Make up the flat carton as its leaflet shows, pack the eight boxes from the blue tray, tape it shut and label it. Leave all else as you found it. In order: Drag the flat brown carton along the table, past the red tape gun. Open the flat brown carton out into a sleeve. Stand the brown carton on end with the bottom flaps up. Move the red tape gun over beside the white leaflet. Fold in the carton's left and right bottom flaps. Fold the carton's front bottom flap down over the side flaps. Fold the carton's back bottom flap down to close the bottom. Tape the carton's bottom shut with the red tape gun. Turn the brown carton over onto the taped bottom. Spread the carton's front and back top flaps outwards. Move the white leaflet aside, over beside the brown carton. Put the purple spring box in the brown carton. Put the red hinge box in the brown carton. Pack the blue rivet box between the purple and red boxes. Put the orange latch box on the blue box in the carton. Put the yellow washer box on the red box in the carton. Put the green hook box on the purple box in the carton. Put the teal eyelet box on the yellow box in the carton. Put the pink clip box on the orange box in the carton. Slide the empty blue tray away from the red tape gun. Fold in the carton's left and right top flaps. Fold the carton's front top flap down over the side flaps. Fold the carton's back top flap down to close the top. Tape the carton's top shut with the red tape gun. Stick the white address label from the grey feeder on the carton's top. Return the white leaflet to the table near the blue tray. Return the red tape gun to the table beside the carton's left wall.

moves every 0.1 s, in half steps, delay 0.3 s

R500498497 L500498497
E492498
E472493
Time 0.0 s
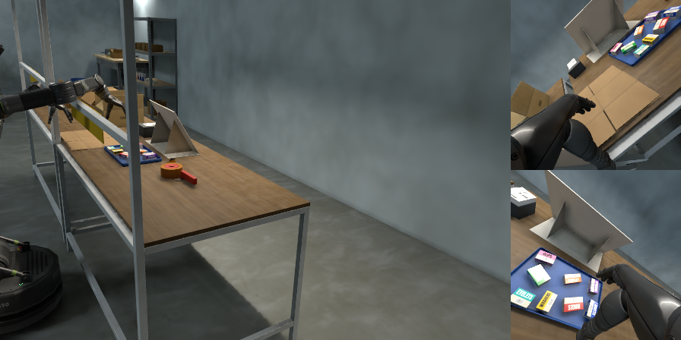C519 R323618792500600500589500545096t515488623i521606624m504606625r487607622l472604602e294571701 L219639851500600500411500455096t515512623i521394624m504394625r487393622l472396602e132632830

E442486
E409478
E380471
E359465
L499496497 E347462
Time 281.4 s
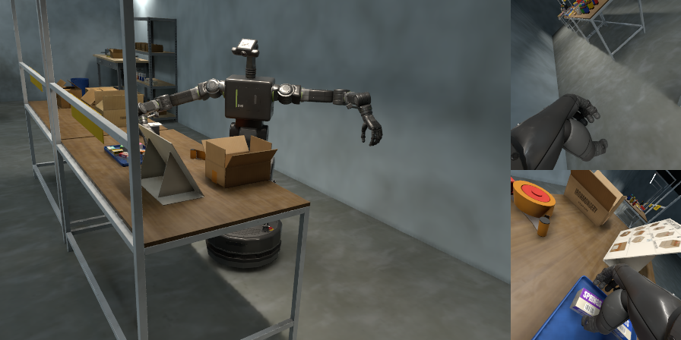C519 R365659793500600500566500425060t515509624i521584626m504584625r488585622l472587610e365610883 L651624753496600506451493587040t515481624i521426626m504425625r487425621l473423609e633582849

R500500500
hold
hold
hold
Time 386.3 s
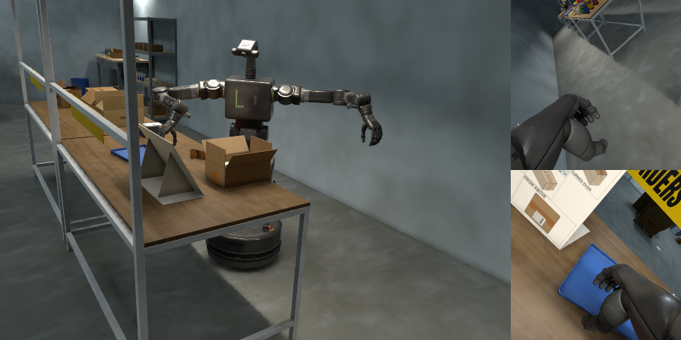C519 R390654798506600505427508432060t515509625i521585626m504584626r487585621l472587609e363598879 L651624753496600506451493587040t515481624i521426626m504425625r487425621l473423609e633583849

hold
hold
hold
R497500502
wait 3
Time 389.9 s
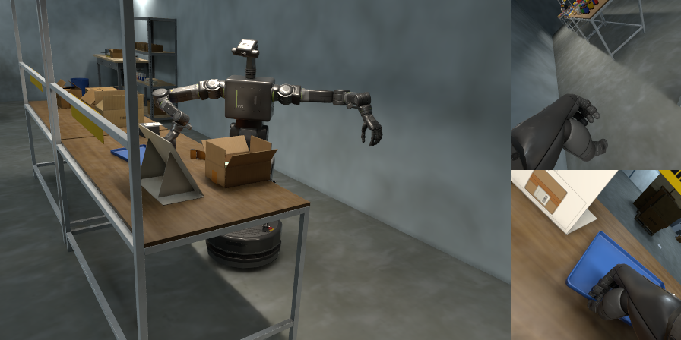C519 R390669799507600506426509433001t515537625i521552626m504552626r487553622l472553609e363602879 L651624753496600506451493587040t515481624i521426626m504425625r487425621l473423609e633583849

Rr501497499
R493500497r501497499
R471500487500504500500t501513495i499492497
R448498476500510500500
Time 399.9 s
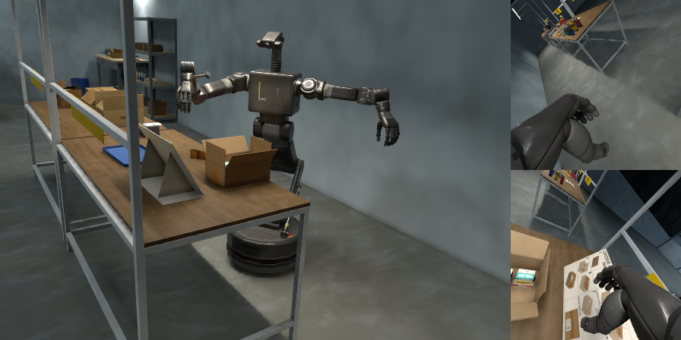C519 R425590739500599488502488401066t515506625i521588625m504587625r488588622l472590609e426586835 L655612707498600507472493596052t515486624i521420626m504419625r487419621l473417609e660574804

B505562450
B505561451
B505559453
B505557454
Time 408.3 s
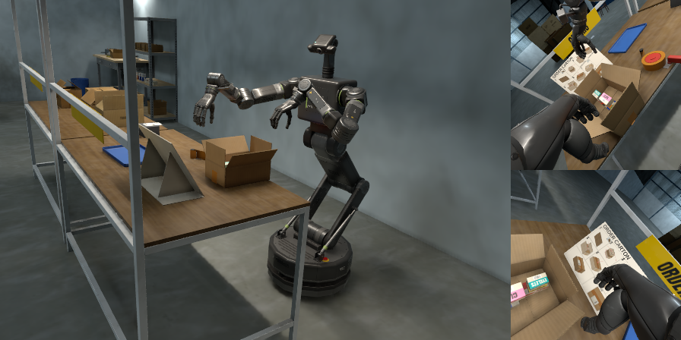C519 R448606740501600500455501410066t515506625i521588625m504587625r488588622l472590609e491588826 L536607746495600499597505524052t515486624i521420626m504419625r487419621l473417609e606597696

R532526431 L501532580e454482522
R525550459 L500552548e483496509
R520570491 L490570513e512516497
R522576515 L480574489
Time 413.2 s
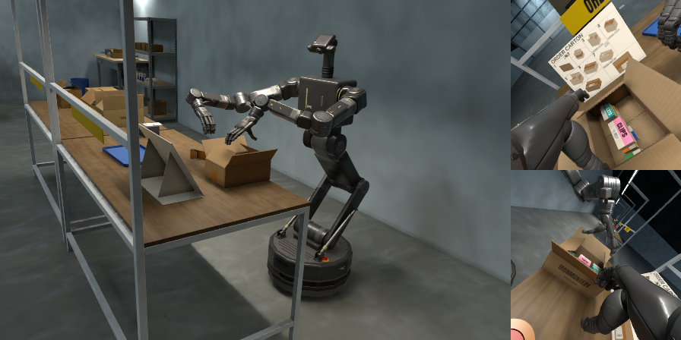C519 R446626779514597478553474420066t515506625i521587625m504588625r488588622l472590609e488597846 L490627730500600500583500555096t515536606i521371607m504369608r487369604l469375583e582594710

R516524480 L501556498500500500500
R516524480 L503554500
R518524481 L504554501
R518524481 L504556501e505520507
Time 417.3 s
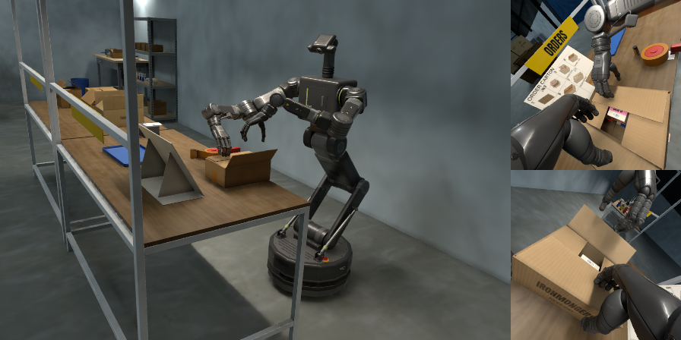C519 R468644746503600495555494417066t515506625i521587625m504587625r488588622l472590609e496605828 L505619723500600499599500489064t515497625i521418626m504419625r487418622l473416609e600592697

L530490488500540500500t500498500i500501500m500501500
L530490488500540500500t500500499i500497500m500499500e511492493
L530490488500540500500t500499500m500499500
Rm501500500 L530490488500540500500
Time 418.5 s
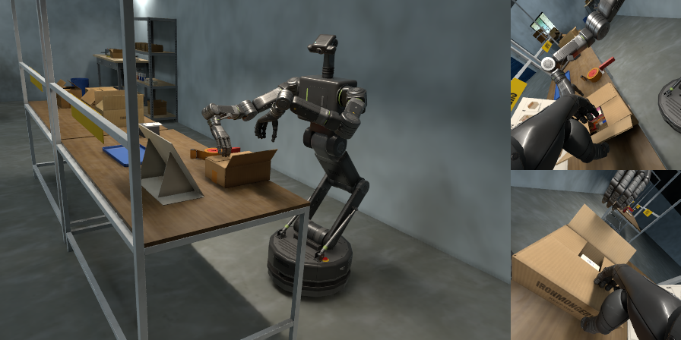C519 R468644746503600495555494417066t515506625i521587625m504587625r488588622l472590609e496605828 L522615715499600500560500420052t515487625i521420625m504420625r487419622l473417609e607591694

Rm500500501 L476538540
L469508549e469500514
L466490552
L464482555
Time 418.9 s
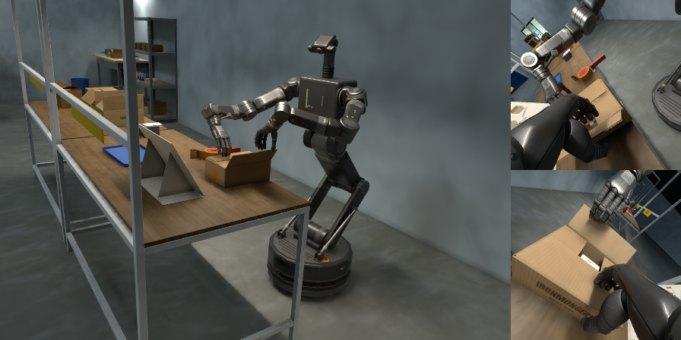C519 R468644746503600495555494417066t515506625i521587625m504587625r488588622l472590609e496605828 L522630717500600500555500417052t515487625i521420625m504420625r487419622l473417609e607598696

L464488558
L464496558
L464508558t500496499
L466526552t500494499
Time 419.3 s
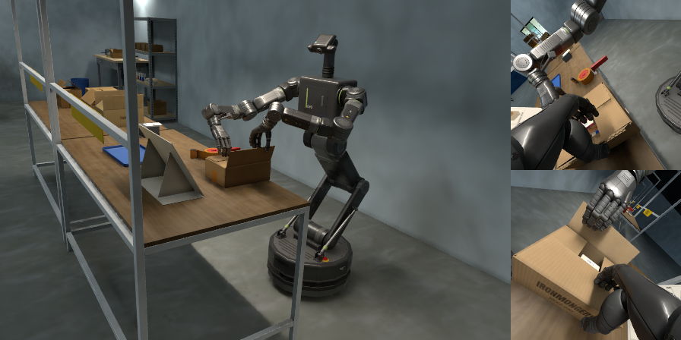C519 R468644746503600495555494417066t515506625i521587625m504587625r488588622l472590609e496605828 L515630727500600500555500417054t515489625i521420625m504420625r487419622l473417609e600598699

L471538546
L477550538t501494500
L482558532t500494500
L489562520
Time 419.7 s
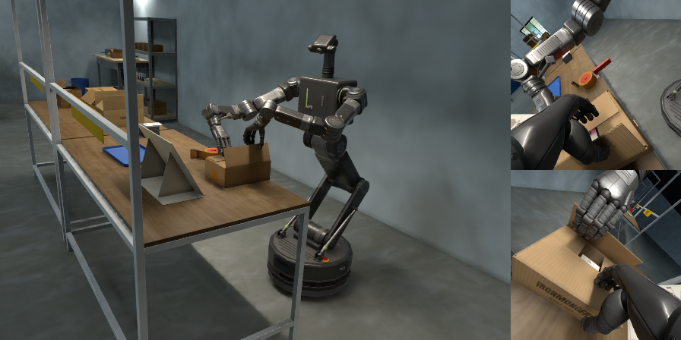C519 R468644746503600495555494417066t515506625i521587625m504587625r488588622l472590609e496605828 L508631738500600500555500417055t515490624i521420625m504420625r487419622l473417609e592599704

L496558512t501495501
L499540504
hold
Rm500500499
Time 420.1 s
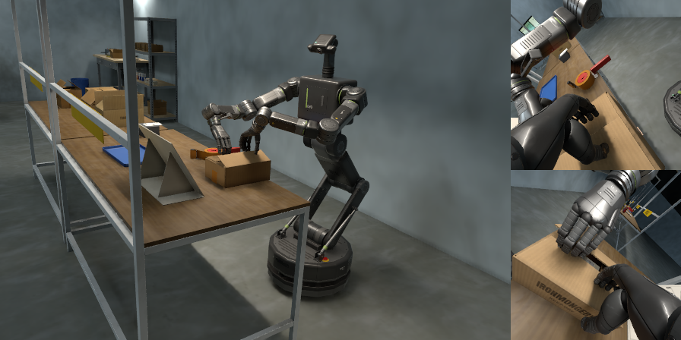C519 R468644746503600495555494417066t515506625i521587625m504588625r488588622l472590609e496605828 L503641744500600499555499417052t515487624i521420625m504420625r487419622l473417609e589603708

hold
Li501499501
R498480509t500498500i500502501m500502501r500502500l500501500 Li501498501m500498501
R495440516 Lt500495500
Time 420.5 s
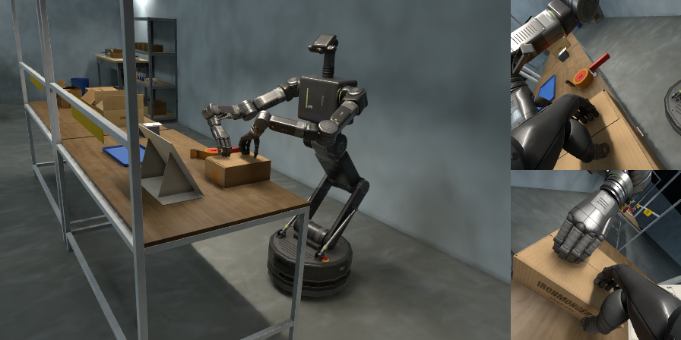C519 R468645746503600495555494417066t515506625i521587625m504588625r488588622l472590609e496605827 L503644745500600499555500417051t515487625i521421625m504421625r487419622l473417609e589605709

R485424539l500501500
R473448570
R463484598m500499500
R463498608498500499500 Lt499495499i500498500
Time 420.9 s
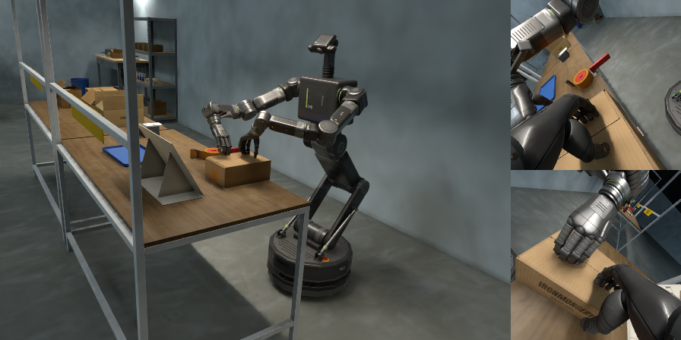C519 R468641747503600496555495417069t515505625i521589626m504590626r488589622l472591609e495603829 L503644745500600500555500417052t516487625i521421626m504420625r487419622l473417609e589605709

R474502610495500496500 Li500497500
R490506612492500494500 Lm500498500
R505510613489500491500e507528613
R515512614487500490500 Li499496500e501500498
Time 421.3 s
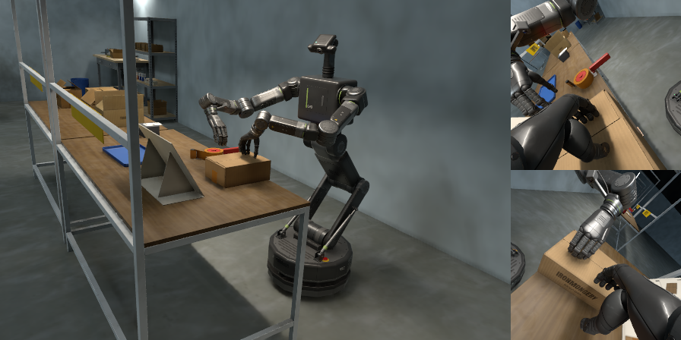C519 R461634764503600495555495417070t515504625i521589626m504589626r488590622l472591608e491604842 L503644745500600500555500417051t516487625i521421626m504420625r487419622l473417609e589605709

R519512612486500489500 Lt500498500
R519512612486500489500 Lt500498500
R519514612486500489500 Li500495500
R519512612486500489500
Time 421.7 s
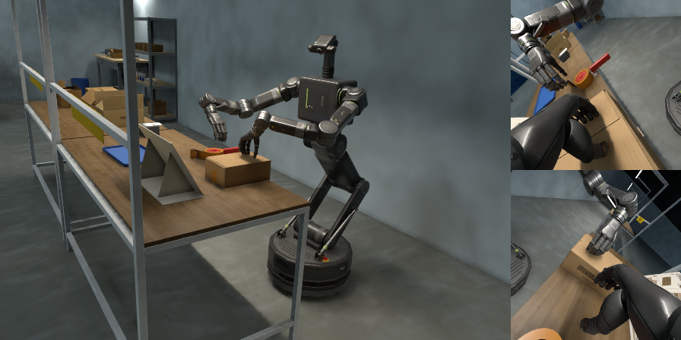C519 R461636786507599488555486418070t515504625i521589626m504589626r488590622l472591608e493609864 L503644745499600500555500417050t515485624i521421625m504420625r487419622l473417609e589605709

R520512610485500490500
R520514610485500490500 Lt500499501
R520514607486500489500 Li500496501
R518514609486500489500
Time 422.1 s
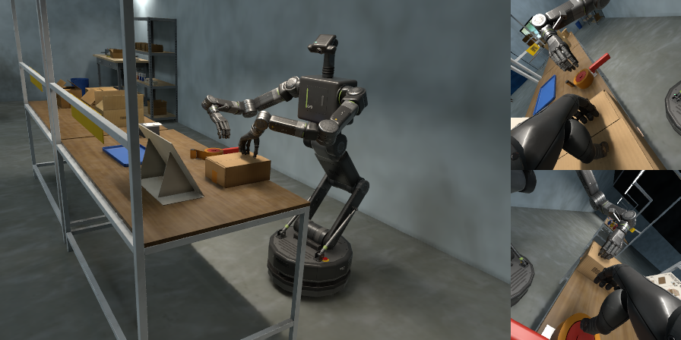C519 R465639809514596477553473420070t515504625i521589626m504589626r488590622l472591608e500612885 L503644745500600500555500417051t515485624i521420625m504420625r487419622l473417609e589604709

R521526596487500490500 Lt500499500m500498501
R527548572489500491500
R531574535493498492500
R531588494 Lt501499500i500498500m500500501
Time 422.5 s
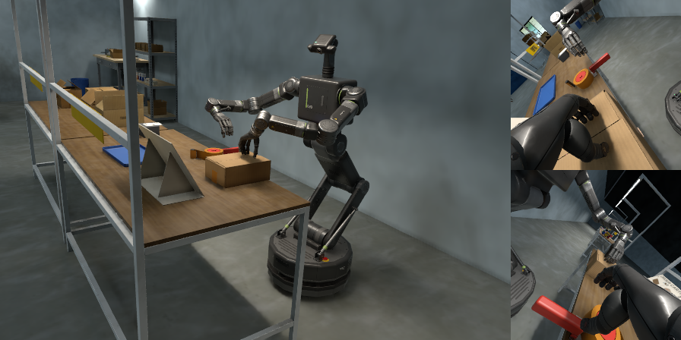C519 R469642831521592467550461423070t515504625i521589626m504589626r488590622l472591608e509610902 L503644745500600500555500417052t515486625i521419626m504419625r487419622l473417609e589604709

R524576476
R513540480
R503510492 Lt501499500
hold
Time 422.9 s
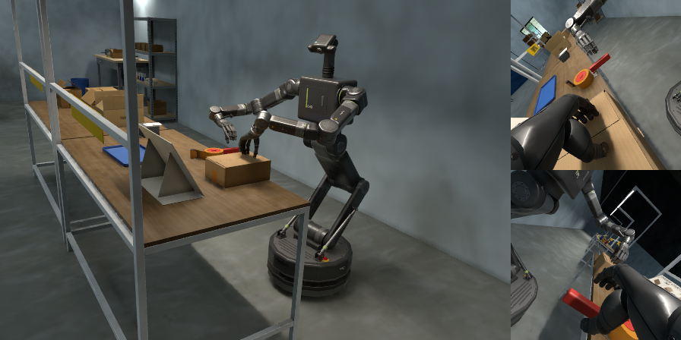C519 R475655839525589461549454426070t515504625i521589626m504589626r488590622l472591608e515614906 L503644745499600500555500417052t514486625i521419626m504419626r487419622l473417609e589604709

L505514497t501499500i501500500
Lm501500500
Lt501499500
R500498497 Li500501500
R499498494
Lm499500500
Li500502500
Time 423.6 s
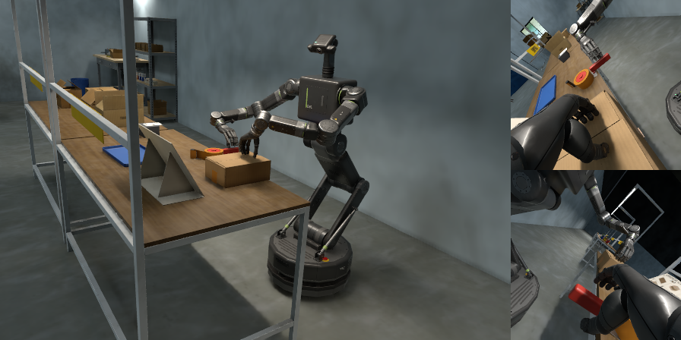C519 R476660837525589462549454426070t515504625i521589626m504589626r488590622l472591608e516617904 L503644746499600500555500417053t515487624i521418626m504419625r487419622l473417609e589604709

hold
hold
R506522489e502506497 Lt502499500i500503500
R513544480500502500500
R518558474
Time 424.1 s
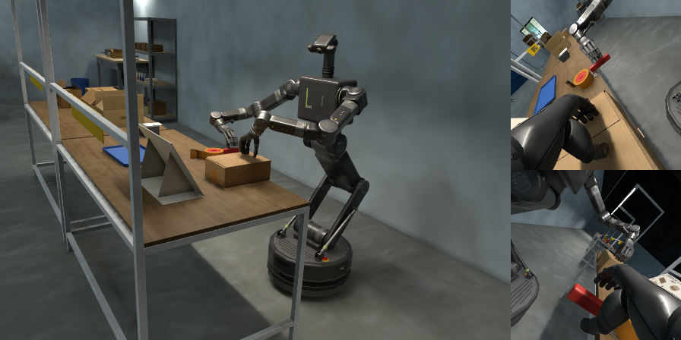C519 R476660836525589462549454426070t515504625i521589626m504589626r488590622l472591608e516617904 L503644746499600500555500417053t515487624i521418625m504420625r487419622l473417609e589604709

R518554474 Lt502498500i500503500
R516548477
R513540480 Li500504500
R511534483
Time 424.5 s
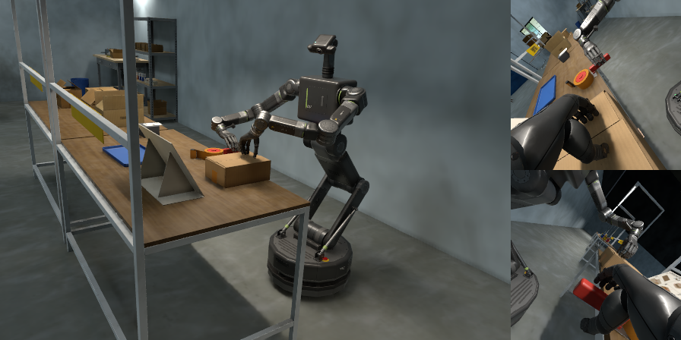C519 R478669833525589462548454425070t515504625i521589626m504589626r488590622l472591608e517620902 L503644746499600500555500417053t515487624i521418625m504420625r487419622l473417609e589605709

R510530485
R506518489
Lt502497500i500505499
R501500498 Lm501500500
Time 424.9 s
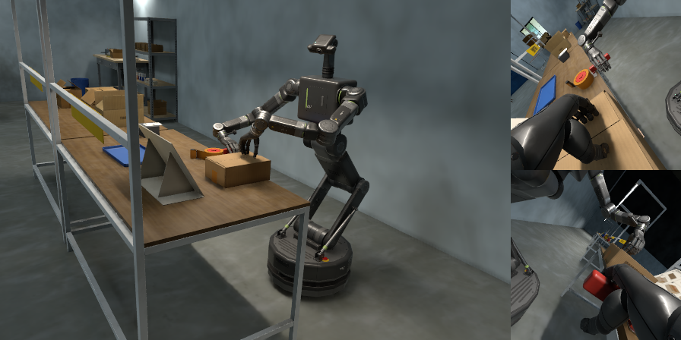C519 R481677829525589462548454425070t515504625i521589626m504589626r488590622l472591608e518625898 L503644746499600500555500417053t515487624i521418625m504420625r487419622l473417609e589605709

Li500505500
Lt503498501i500500501m501500501
Ri500486500m500486500r500485500l497500500 Li500497501
Ri502487501m499490502r498488502l496498501 Lm500501501
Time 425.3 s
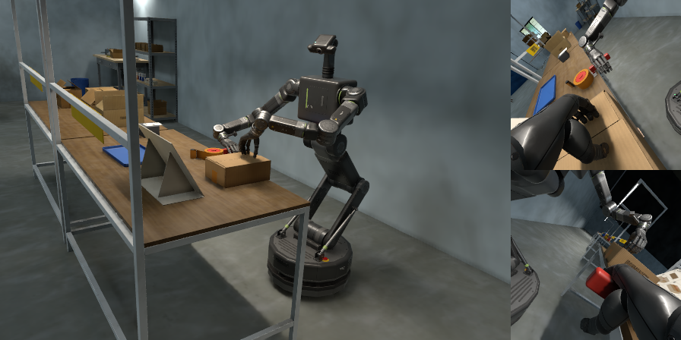C519 R481679828525589462548454425070t515504625i521589626m504589626r488590622l472592608e518626897 L503644745499600500555500417051t515487624i521423625m504419625r487419622l473417609e589604709

Ri502482499m500483497r498483498 Li500496500
Ri502483497m501484495r499483497 Lt502498500i500496500
Ri500483497m501484495r501484496 Li500496500
Ri499484495m501485493r502485495 Li500498500
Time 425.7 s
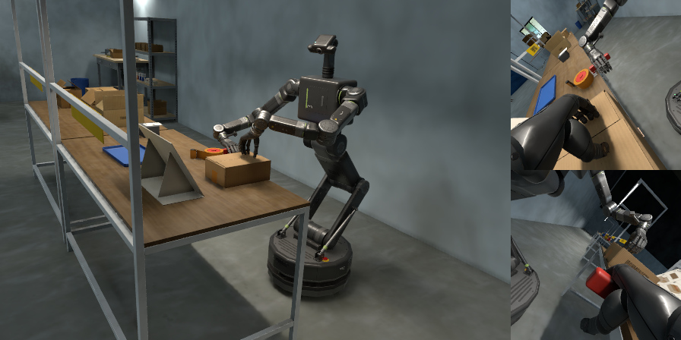C519 R481679828525589462549455425059t515504625i522577627m503579627r487578623l469590609e518626897 L503644745499600500555500417051t515486625i521422625m504419626r487419622l473417609e589604709

Ri498484494m501485493r502485493
Ri498485493m500486492r502486493
Ri498486492m500487491r502487492 Lt502498499i500501500
Ri498486491m500488490r502488491 Lm499501500
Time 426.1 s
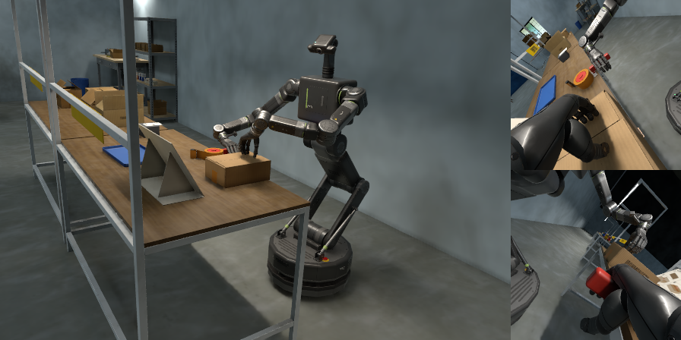C519 R481679828525589462549455425038t515504625i522556622m505558619r487558617l468590609e518626897 L503644745499600500555500417053t515487625i521418625m504419626r487419622l473417609e589604709

Ri499489491m500489489r501488490
Ri500493493m500490489r501489489 Lt502498500i500501500
Ri499496495m500491488r501490489
Ri500500497m501497492r501496493l502503499 Li500502500
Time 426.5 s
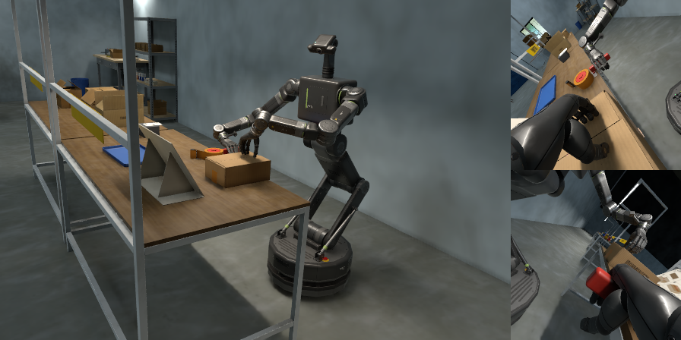C519 R481679828525589462549455425020t515504625i520537612m505542607r489541606l468590609e518626897 L503644746499600500555501417052t515487624i521419625m504420625r487419622l473417609e589605709

Ri500499496m501494489r501492488l500500499
Ri500498496m500495489r501493488 Li501502500
Ri500498494m500496489r501494488l499500500 Lt502498501
Ri499498495m500499493r500498492l500501500
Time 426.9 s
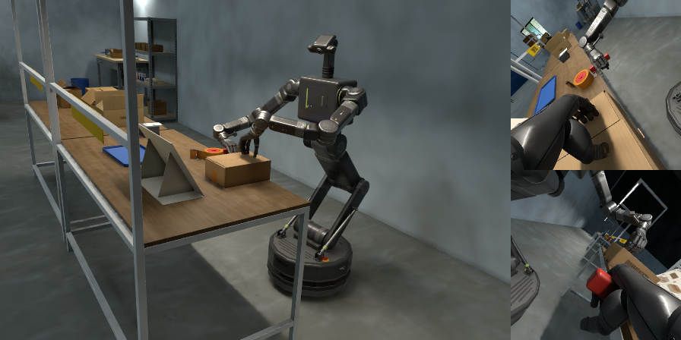C519 R481679828525589462548454425013t515504625i519532605m505533594r491530594l469591609e518626897 L503644746499600500555501417052t515487624i521419625m504420625r487419622l473417609e589605709

Ri500499495m500501494r501499492
Ri500499495m500502495r500499492 Lm500500501
Ri500499495m500502495r501500492
Ri500500495m500502495r500501494 Lt502499500
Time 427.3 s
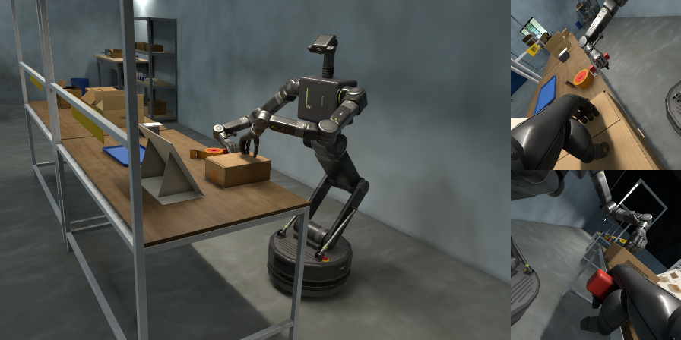C519 R481679828525589462548454425010t515504625i519530598m506528582r492524580l469591609e518626897 L503644746499600500555500417051t515486624i521420625m504420625r487419622l473417610e589605709

Ri500500495m500502495r500503497 Lm500499500
Ri500500495m500502495r499504499
Ri500500495m500502495r498505500 Li499500500
Ri500501495m500502495
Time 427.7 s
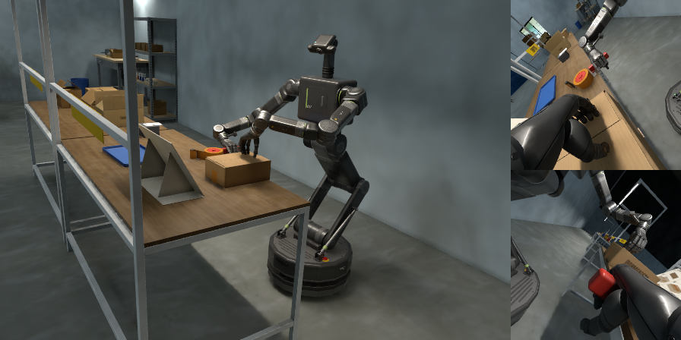C519 R481679828525589462548454425011t515504625i519529591m506530576r492524573l469590609e518626897 L503644746499600500555500417051t515486625i522420625m504420625r487419622l473417609e589604709

Ri500501496r499503498 Lm501499500
Ri500501496m500502495r500501494l501494501
Ri500501495l498484503 Lt501500500
Ri500501495l499484503 Li499500501m500500501
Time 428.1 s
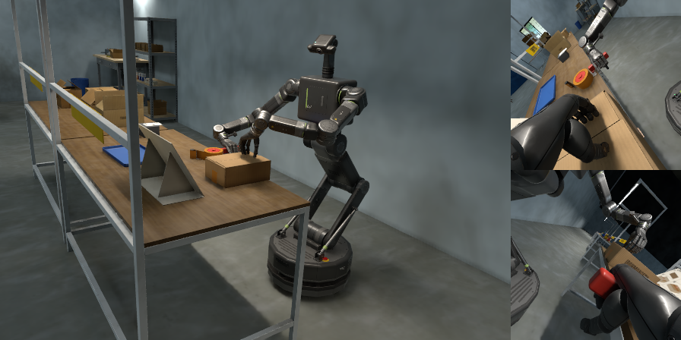C519 R481679828525589462548454425011t515504625i519530584m506531575r491529574l469590609e518626897 L503644746499600500555500417051t515486624i521420625m504420625r487419622l473417609e589604709

Ri500501495l500484501
Ri500502496l503485500
Ri500502496l504485499
Ri500502496l505486497
Ri501502496l506487496 Li500499500
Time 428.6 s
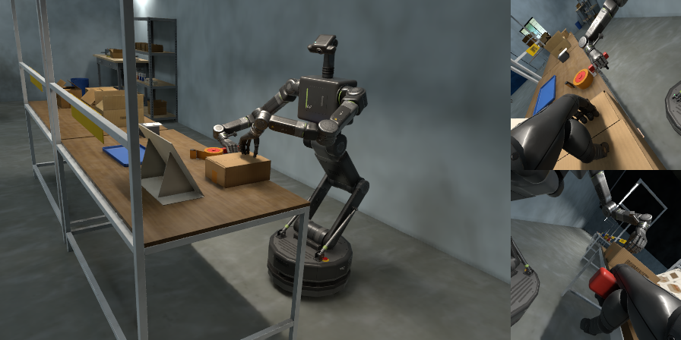C519 R481679828525589462548454425012t515504625i519531578m506531575r491528573l468573612e518626897 L503644746499600500555500417051t515486624i521421626m504420626r487419622l473417609e589605709

Ri501502496l506487495
Ri501502495l506488494 Lt502500501
Lm499500500
hold
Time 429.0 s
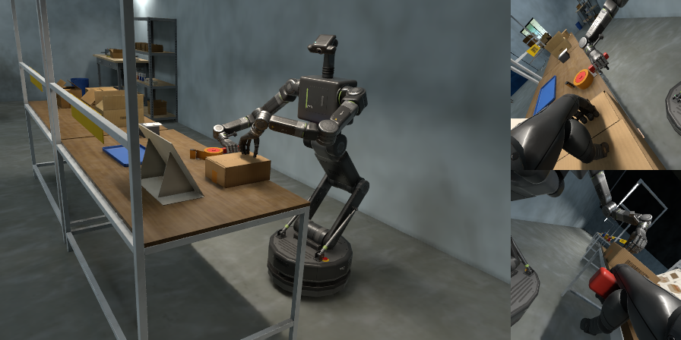C519 R481679828525589462548454425013t515504625i519533575m506531574r491528573l473555609e518626897 L503644746499600500555501417051t515486624i521421626m504420626r487419622l473417609e589605709

Lt502501500i500498499
Rt493499500m500503496r500502495l500498497
Rt495513499i500502495r500501493l502493495
Rt499529500
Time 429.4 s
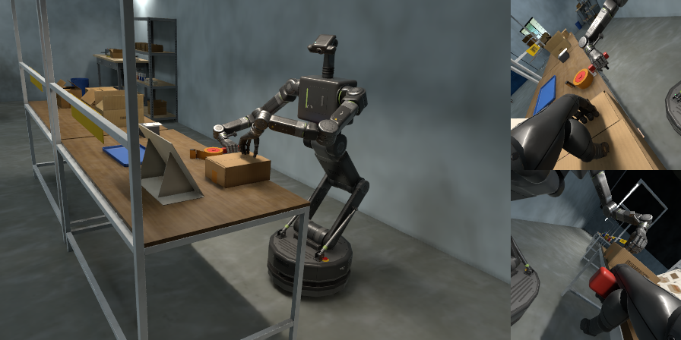C519 R481679828525589462549454425014t515504625i520534575m506531574r491528573l479545604e518626897 L503644746499600500555500417051t515486625i521421626m504420626r487419622l473417609e589604709

Rt503535498m500502495l501496498 Li500501500m500499500
Rt506537492
Rt507538484l501501501
Rt504537479
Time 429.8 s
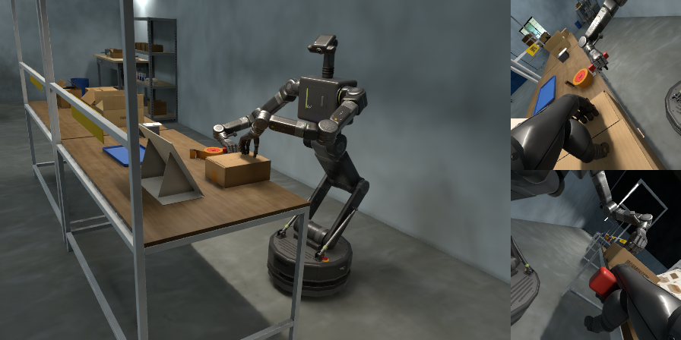C519 R481679828525589462549454425002t510516625i520534575m506532574r491528572l480540600e518626897 L503644746499600500555500417052t515487624i521419625m504420625r487419622l473417609e589604709

Rt504533475
Rt505529472 Li500501501
Rt506527472i500500495 Li500502501
Rt505524474m500499495
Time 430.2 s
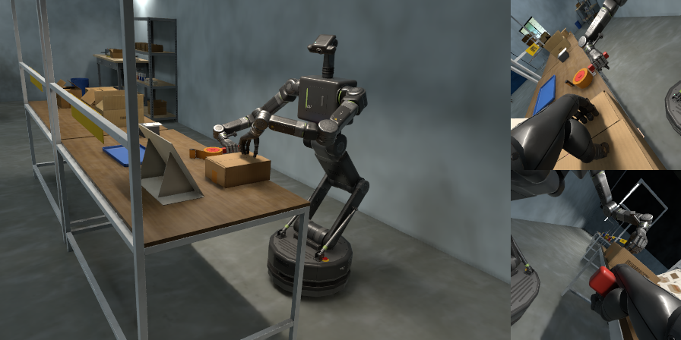C519 R481679828525589462549455425000t516550616i520535575m506534575r491528572l479540601e518626897 L503644746499600500555500417052t515487624i521419625m504420625r487419622l473417609e589604709

hold
hold
R501478498 Lt501501500
R501458498
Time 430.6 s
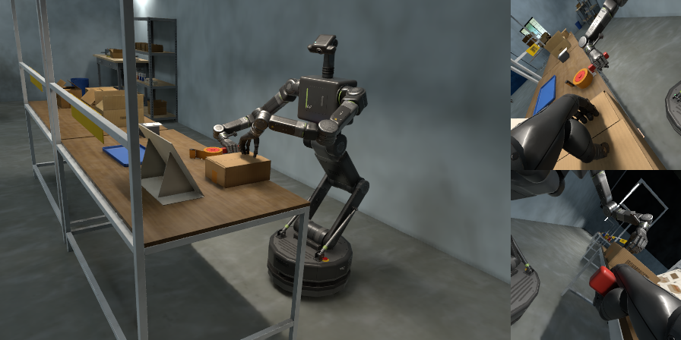C519 R481679828525589462549455425000t517558604i520536575m506534574r491528572l478541601e518626897 L503644746499600500555500417052t515487624i521419626m504419625r487419622l473417609e589604709

R500446500
R498446499
R501444498e495476522
R501446498e495476522
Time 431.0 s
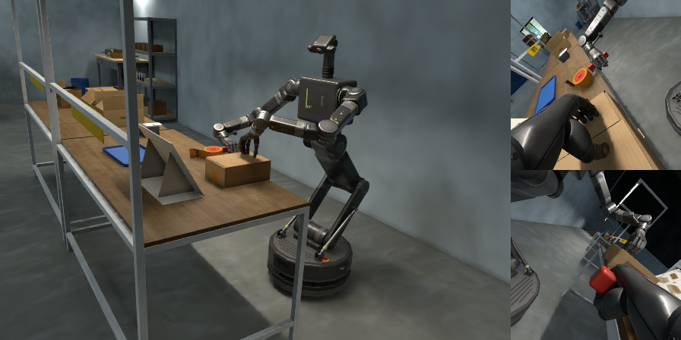C519 R481676828525589462548455425000t516559603i520536575m506534574r491528572l478541601e518625898 L503644746499600500555501417053t515487624i521420626m504419625r487419622l473417609e589605709

R500464500e499484514
Re501496506
hold
Lt501500500i500502499
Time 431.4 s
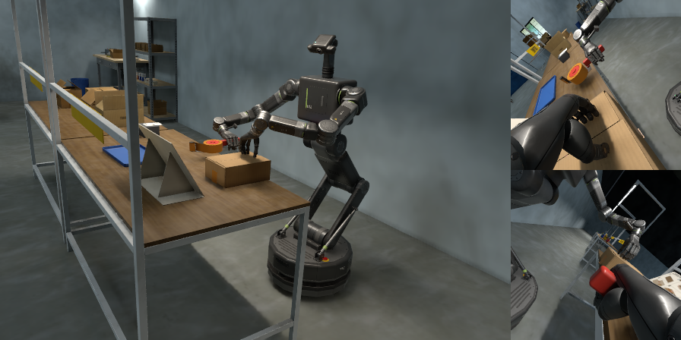C519 R481665828526589463548455425000t516559603i520536575m506534574r491528572l478541601e517620902 L503644746499600500555501417053t515487624i521420626m504419625r487419622l473417609e589605709

R501496498498500506500
hold
Lm500501500
Lt501500501
R495484491494504498500 Li500500501
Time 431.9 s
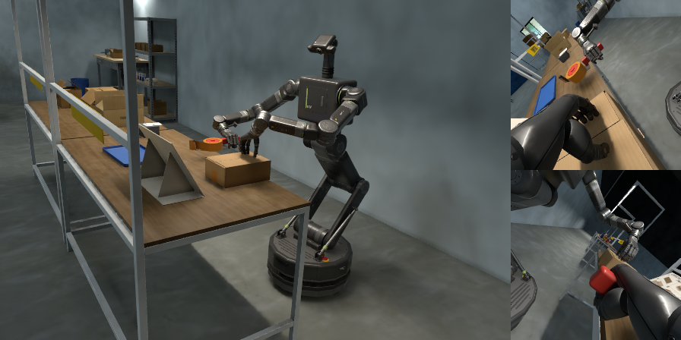C519 R481664828526589462548454425000t516559603i520536575m506534574r491528572l478541601e517620903 L503644746499600500555500417052t515487624i521420625m504419625r487419622l473417609e589605709

R485462478488512486500 Lm500501501
R476442466483518476500
R473436460483518474500t505521480l501499500
R474438459484518472500t504521477l501498498
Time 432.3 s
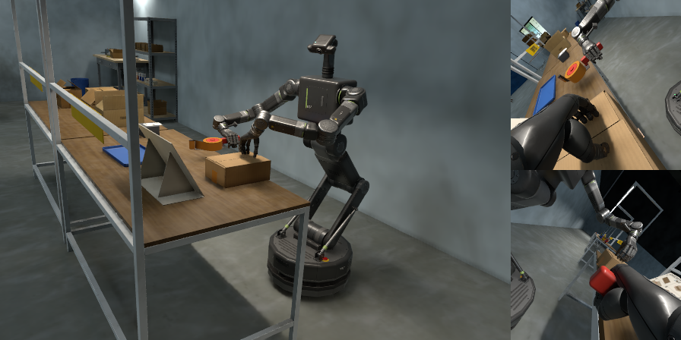C519 R481663827527588460545452425000t516559603i520536575m506534574r491528572l478541601e517620903 L503644746499600500555500417052t515487625i521421625m504419625r487419622l473417609e589604709

R475438460484520472500t504521476l501497497 Li500499500
R477438461484520472500t504521475l501497497
R476440463483520474500t504520475
R475438460482520471500t504520475l501498498e495506483 Lt500501500
